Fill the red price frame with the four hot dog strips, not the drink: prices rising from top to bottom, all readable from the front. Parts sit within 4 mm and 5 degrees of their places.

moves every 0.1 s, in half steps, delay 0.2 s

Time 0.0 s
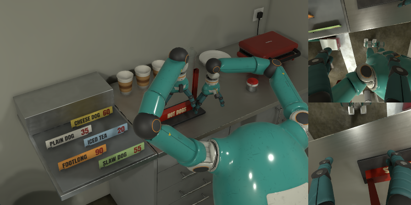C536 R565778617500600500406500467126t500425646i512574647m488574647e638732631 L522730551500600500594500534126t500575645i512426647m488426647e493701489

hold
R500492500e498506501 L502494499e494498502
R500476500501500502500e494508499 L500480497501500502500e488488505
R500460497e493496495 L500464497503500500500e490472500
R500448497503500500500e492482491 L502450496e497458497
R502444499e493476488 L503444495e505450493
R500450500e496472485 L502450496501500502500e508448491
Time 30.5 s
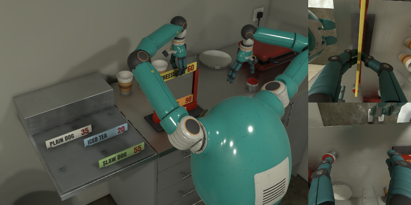C536 R607752648500600501416500446126t500425646i512574647m488574647e679707631 L526732622503600494444507583000t500509645i512492647m488492646e484685564

hold
hold
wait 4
L500510500
L500522500e497502500
L500542500
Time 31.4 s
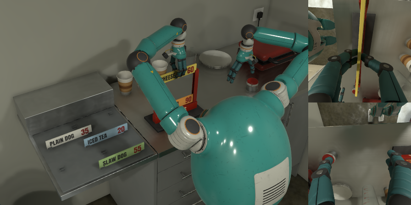C536 R607752648500600501416500446126t500425646i512574647m488574647e679707631 L526734622503600494444506583000t500509645i512492647m488492646e483686564

L502558499t500480490i500521488
L500574497
L499584498
L499582498
L502574499
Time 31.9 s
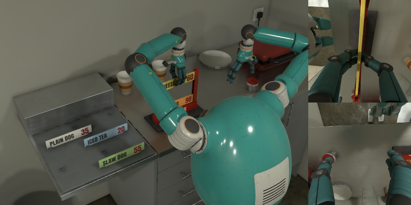C536 R607751648500600501416500446126t500425646i512574647m488574647e679707631 L526747622503600494444506583000t500509645i512492647m488492646e481690565

L502556499
L502538499
L502524499
L502518499
L502510499
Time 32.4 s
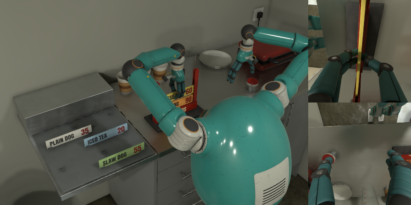C536 R607752648500600501416500446126t500425646i512574647m488574647e679707631 L525764622503600494444506583000t500509645i512493647m488492646e478698568

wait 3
L502506499t500489495i500511495m500508497
L502504499t500501500i500501500m500501500
L502502499t500502500i500499500m500499500
L500498500t500502500i500497500m500497500
L500486500t500503500i500496500m500496500
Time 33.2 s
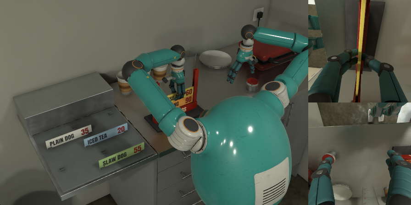C536 R607752648500600500416500446126t500425646i512574647m488574647e679707631 L526766622503600494444506583002t500511646i512492647m488491646e478698568

L500470500t500507500i500491500m500492500
L500442500503500500500t500507500
L500418500504502502500t500504500e510456481
L498402501505502503500
L497396500505500503500
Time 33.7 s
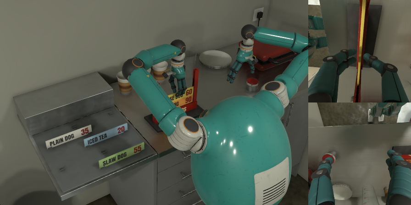C536 R607751648500600501416500446126t500425646i512574647m488574647e679707631 L526756622503600495444505583018t500519646i512484647m488484646e479695567

L491400489504500502500m500499500
L481410477504502502500
L463432458
L449456438
L438480424
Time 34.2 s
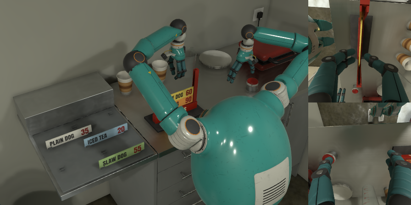C536 R608752648500600501416500446126t500425646i512574647m488574647e679707631 L521729617500600500446500584020t500519646i512482647m488482646e479682556

L431494420
L430502418e447506411
L433506418
L433516418
L435532421
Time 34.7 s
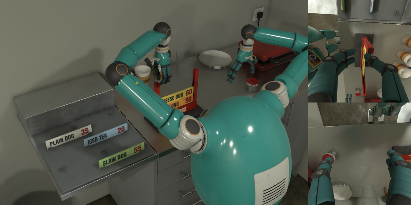C536 R607751648500600501416500446126t500425646i512574647m488574647e679707631 L504727597500600501446499584020t500519646i512482647m488482646e466683538

L437546427
L440556430
L443562431
L447566432
L447566435
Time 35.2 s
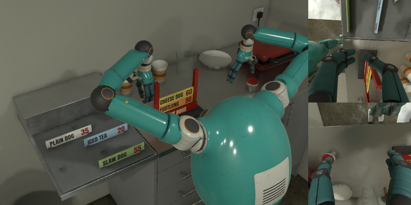C536 R607752648500600500416500446126t500425646i512574647m488574647e679707631 L487738577500600501446500584020t500519646i512482647m488482646e455691513

L445566434
L445566434
L445566434
L445566434
L447566435
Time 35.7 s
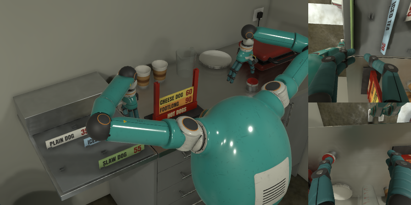C536 R607751648500600501416500446126t500425646i512574647m488574647e679707631 L470759557500600501445500584020t500519646i512482647m488482646e455704484

L450562440
L457554445e526518450
L468538459498500501500
L481524477
L491512489
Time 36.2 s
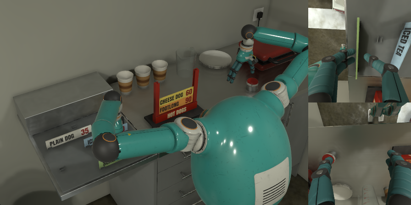C536 R607752648500600500416500446126t500425646i512574647m488574647e679707631 L457774542501600501445500584020t500519646i512482647m488482646e462708468

hold
hold
hold
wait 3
L505506503
L512516508
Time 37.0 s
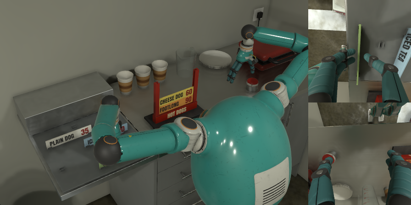C536 R607752648500600501416500446126t500425646i512574647m488574647e679707631 L456776540500600500445500584020t500519646i512482647m488482646e463709467

L524528514
L534538519
L534544519
L526544515
L514534507502500499500
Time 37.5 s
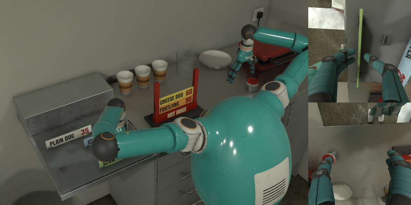C536 R607752648500600501416500446126t500425646i512574647m488574647e679707631 L462783544500600500445500584020t500519646i512482647m488482646e461708471

L504522502t500495500i500504500m500504500
L501512502i500505500m500505500
L500506500t500494500i500505500
L500502500t500494500i500505500m500505500
Lt500495500i500505500m500505500
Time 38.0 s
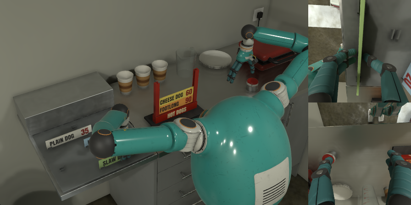C536 R607751648500600501416500446126t500425646i512574647m488574647e679707631 L465790545500600500445500584011t500514646i512486647m488486646e458709475

Lt500494500i500505500m500505500
Lt500494500i500506500m500505500
Lt500495498i500504499m500503499
Lt500487493i500510495m500509496
Lt500480488i500516491m500516492
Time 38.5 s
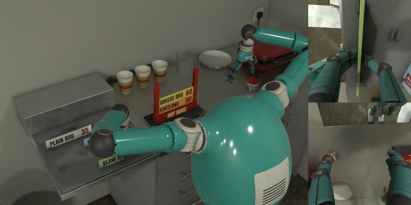C536 R607751648500600501416500446126t500425646i512574647m488574647e679707631 L465790545500600500445500584002t500510647i512490648m488490647e458709475

Lt500477486i500518490m500518491
Li500519491m500518491
hold
L500498500t500478488
L500490500
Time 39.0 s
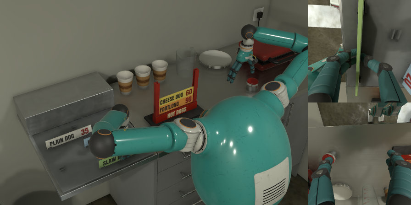C536 R607752648500600501416500446126t500425646i512574647m488574647e679707631 L465790545500600500445500584000t500508645i512491646m488491646e458709475

L500478500
L500462500
L500444503
L503424510
L508408519
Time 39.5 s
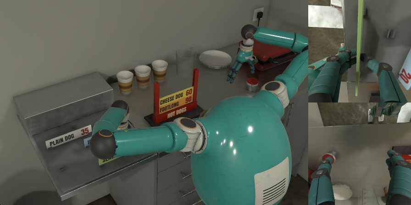C536 R607751648500600501416500446126t500425646i512574647m488574647e679707631 L465784545500600500445500584000t500508645i512491647m488491646e459708473

L513402528497500500500
L516398536
L518398537
L518398537499498498500
L519400539497498497500e489468559
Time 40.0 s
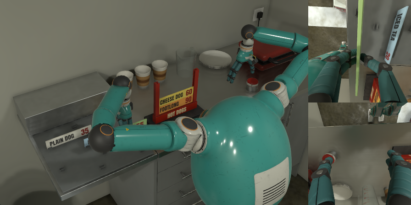C536 R607752648500600501416500446126t500425646i512574647m488574647e679707631 L468757552500600500446500584000t500508645i512491647m488491646e458705478

L524404542e494460565
L534414550497500500500
L544426562
L556448571499500498500
L566470577
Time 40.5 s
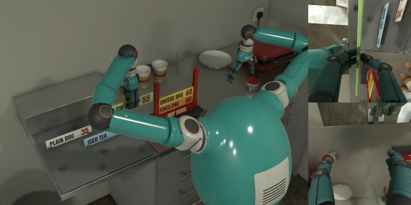C536 R607752648500600501416500446126t500425646i512574647m488574647e679708631 L476731564502600498445503584000t500508645i512491647m488491646e455696495

L572486581499500498500
L573496579e525468596
L576500580499502498500e530472592
L576500580e534480594
L573502579500500497500e541482591
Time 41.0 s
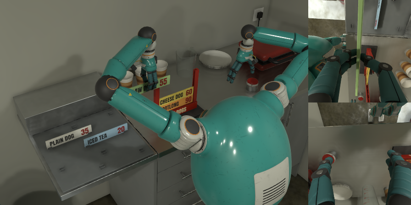C536 R607752648500600501416500446126t500425646i512574647m488574647e679708631 L495725585503600496445505584000t500508645i512491647m488491646e459686521

L571502579
L566500570
L556500558500500500500
L539498541
L522500523
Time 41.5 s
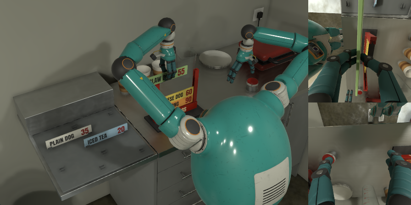C536 R607752648500600501416500446126t500425646i512574647m488574647e679707631 L515725605504600495446507584000t500508645i512491647m488491646e471682546

L509500511502500499500
hold
hold
hold
hold
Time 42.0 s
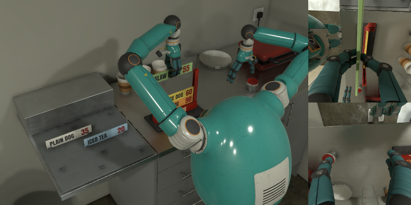C536 R607751648500600501416500446126t500425646i512574647m488574647e679707631 L519725610504600495446507584000t500508645i512491647m488491646e476681553

hold
Lt500479488m500519491
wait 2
L504500507
L507502515
L514506527499500498500
L521508537
L522510542499500498500
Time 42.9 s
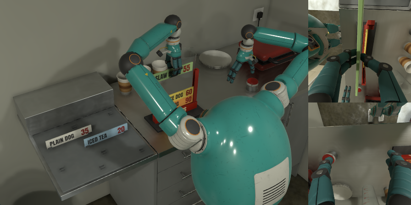C536 R607751648500600501416500446126t500425646i512574647m488574647e679707631 L520725612504600495446507584000t500508645i512491647m488491646e477682554

L520510540
L514514527
L509518514500500500500
L502522506
L500522503
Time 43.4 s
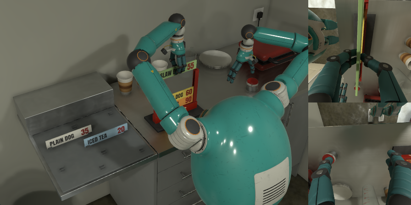C536 R608752648500600501416500446126t500425646i512574647m488574647e679707631 L525729622505600493446509584000t500508645i512491647m488491646e484684564

L500518500
L499514498
L500508500
L500502500
hold
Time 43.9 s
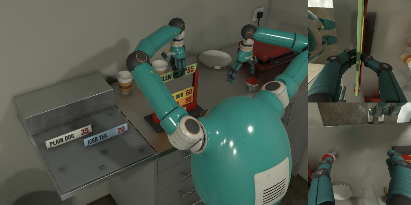C536 R607752648500600501416500446126t500425646i512574647m488574647e679707631 L525734622505600493446509584000t500508645i512491647m488491646e483686564

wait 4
L500508500
L500520500
L500540500
L502556499e488516502
L502564499e488520505
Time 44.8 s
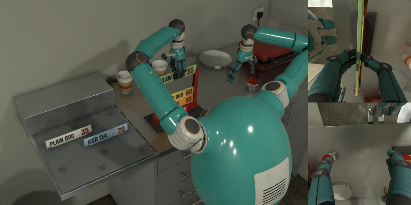C536 R608752648500600501416500446126t500425646i512574647m488574647e679707631 L525736622505600493446508584000t500508645i512491647m488491646e482687564

L500564497e489520506
L500552497e491518505
L502536499
L502524499
L500518497
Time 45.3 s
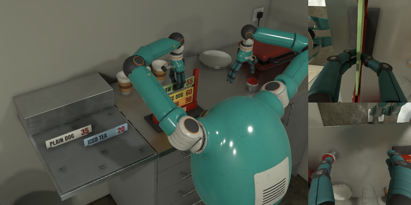C536 R607752648500600500416500446126t500425646i512574647m488574647e679707631 L525752622505600493445508583000t500508645i512491646m488491646e479692566

hold
L502508499
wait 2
L500506497t500489495i500510496m500510496
L500504497t500500501i500501500m500501500
L502502499t500501500i500499500m500499500
L500500500t500502500i500497500m500497500
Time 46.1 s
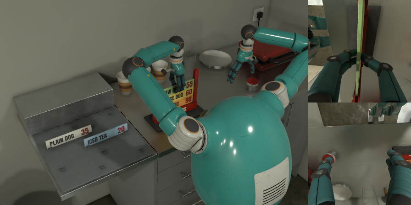C536 R607752648500600500416500446126t500425646i512574647m488574647e679707631 L525755622505600494446508583002t500510646i512490647m488491647e479694566

L500488500t500503499i500496500m500496500
L500472500501500502500t500508499i500492500m500492500
L500444500505500503500t500508499
L499422498507500505500t500506500i500496500m500496500
L491410495507500505500
L478408492505500506500
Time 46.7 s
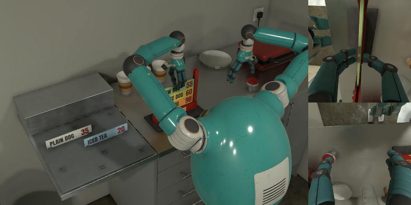C536 R607751648500600501416500446126t500425646i512574647m488574647e679707631 L525746622504600496445505584018t500518645i512483647m488483647e480691565

L456428484504500505500
L434452474
L414474465
L404490460
L404500460
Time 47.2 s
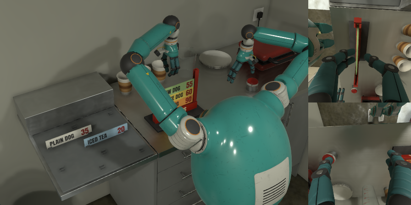C536 R608752648500600501416500446126t500425646i512574647m488574647e679707631 L511726616501600500446500584020t500519645i512482647m488482647e475683553

L403504461e458510439
L403510461
L406518461
L406530461
L407538463
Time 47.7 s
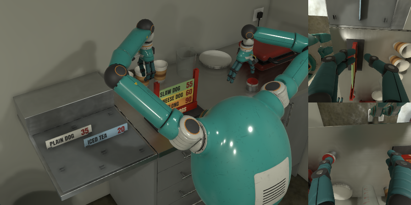C536 R608751648499600501416500446126t500425646i512574647m488574647e679707631 L486728607501600500446500584020t500519645i512482647m488482647e465686540

L411542465
L413546463
L413546463
L411548462e484520456
L413548463
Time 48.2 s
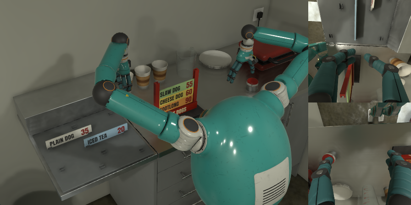C536 R607751648500600501416500446126t500425646i512574647m488574647e679707631 L461739597501600500446500584020t500519645i512482647m488482647e455694526

L414546465
L413548463
L413546463498498501500
L413548463
L414548465
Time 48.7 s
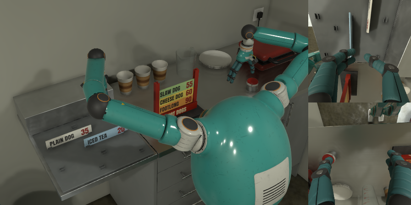C536 R607751648500600501416500446126t500425646i512574647m488574647e679707631 L437752587501600500445500584020t500519645i512482647m488482647e451701515

L413546463
L411546462
L413548463
L414548465
L421544467e495520519
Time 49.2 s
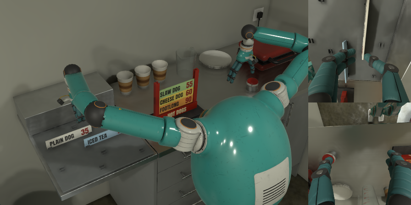C536 R607751648500600501416500446126t500425646i512574647m488574647e679707631 L410766576501600500445500583020t500519645i512482647m488482647e448710513

L429538470
L449526480
L470518489
L486508496
hold
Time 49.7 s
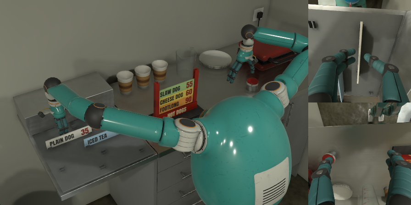C536 R607751648500600501416500446126t500425646i512574647m488574647e679707631 L394775570501600500445500583020t500519645i512482647m488482647e448715518

hold
hold
hold
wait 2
L507506502
L514514507
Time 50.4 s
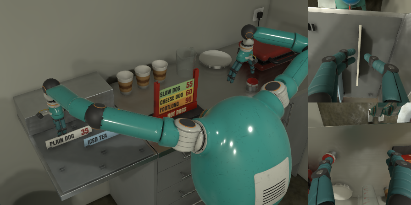C536 R607752648500600501416500446126t500425646i512574647m488574647e679707631 L393776569500600500445500583020t500519645i512482647m488482647e447715519

L524526514
L533536522
L532542520500502500500
L526542515
L515532509
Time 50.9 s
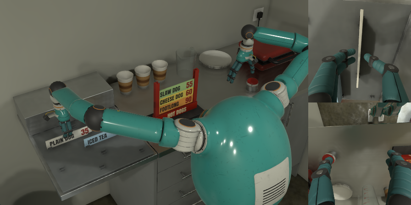C536 R607752648500600501416500446126t500425646i512574647m488574647e679707631 L399782573500600500445500583020t500519645i512482647m488482647e447716517

L507522502t500496500i500505500m500504500
L503512500m500505500
L500506500t500495500i500506500m500505500
Lt500495500i500506500m500505500
Lt500495500i500506500m500505500
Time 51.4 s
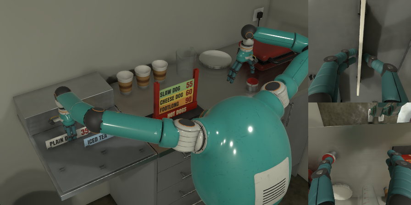C536 R607751648500600501416500446126t500425646i512574647m488574647e679707631 L402789574500600500445500584013t500516645i512486647m488486647e447718517

Lt500495500i500506500m500505500
Lt500495500i500506500m500505500
Lt500499500i500502499m500503500
L500502500t500491496i500508496m500507497
Lt500483491i500514492m500513493
Lt500477487i500519490m500517491
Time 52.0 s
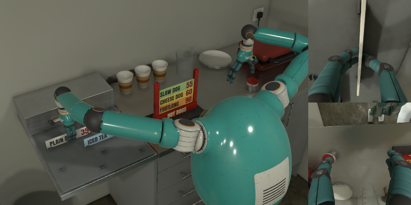C536 R608751648500600501416500446126t500425646i512574647m488574647e679707631 L402789574500600500445500584003t500511646i512491648m488491648e447718517

hold
Lm500517492
L500498500
L500490500
L500478500
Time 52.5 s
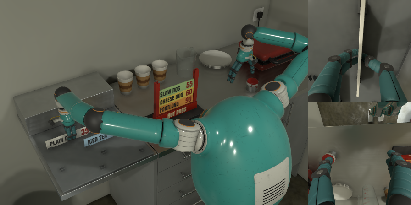C536 R607752648500600501416500446126t500425646i512574647m488574647e679707631 L402789574500600500445500584000t500510645i512493647m488493646e447719517

L501460502
L505444503
L521428506
L540420511
L560418516499500498500
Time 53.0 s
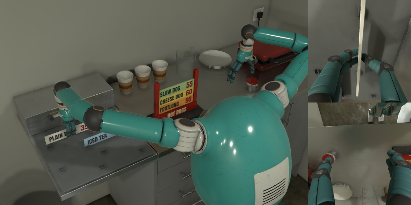C536 R607751648500600501416500446126t500425646i512574647m488574647e679707631 L402781575500600500445500584000t500510645i512493647m488493646e447715516

L573424520e510464487
L577428522e511462491
L579430520
L579430520497500497500
L580426522
